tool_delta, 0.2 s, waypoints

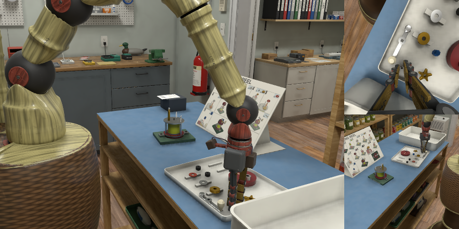R 184 526 833, -1 100 0, 48 0 88, 12. Camera 553, 1 30 95, 100 -2 0

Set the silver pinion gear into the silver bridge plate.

R500500500500500500496
